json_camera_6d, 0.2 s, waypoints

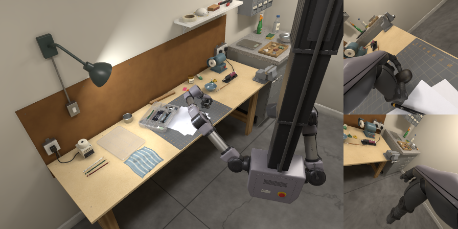R 824 -215 1644, 7 77 63, 27 -62 74, 96, tips 15 -12 123, 26 105 124, 5 106 125, -16 106 122, -40 102 103. L 277 -64 2037, 7 78 63, -76 44 -47, 17, tips 15 -24 108, 23 -67 110, 5 -45 63, -12 -43 56, -28 -40 51. Base. Camera 1293, -7 -78 -63
{"right": {"position": [0.824, -0.215, 1.644], "rotation": [-0.959, -0.120, 0.255, 0.273, -0.620, 0.735], "gripper": 0.096, "thumb": [0.015, -0.012, 0.123], "index": [0.026, 0.105, 0.124], "middle": [0.005, 0.106, 0.125], "ring": [-0.016, 0.106, 0.122], "little": [-0.040, 0.102, 0.103]}, "left": {"position": [0.277, -0.064, 2.037], "rotation": [0.641, 0.450, -0.622, -0.765, 0.443, -0.468], "gripper": 0.017, "thumb": [0.015, -0.024, 0.108], "index": [0.023, -0.067, 0.110], "middle": [0.005, -0.045, 0.063], "ring": [-0.012, -0.043, 0.056], "little": [-0.028, -0.040, 0.051]}, "base": [0.000, 0.000, 0.000]}

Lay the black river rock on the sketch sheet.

{"right": {"position": [0.824, -0.215, 1.644], "rotation": [-0.959, -0.120, 0.255, 0.273, -0.620, 0.735], "gripper": 0.096, "thumb": [0.015, -0.012, 0.123], "index": [0.026, 0.105, 0.124], "middle": [0.005, 0.106, 0.125], "ring": [-0.016, 0.106, 0.122], "little": [-0.040, 0.102, 0.103]}, "left": {"position": [0.238, -0.049, 2.016], "rotation": [0.607, 0.469, -0.642, -0.792, 0.423, -0.440], "gripper": 0.002, "thumb": [0.016, -0.033, 0.105], "index": [0.022, -0.056, 0.105], "middle": [0.005, -0.045, 0.063], "ring": [-0.012, -0.043, 0.056], "little": [-0.027, -0.039, 0.051]}, "base": [0.000, 0.000, 0.000]}
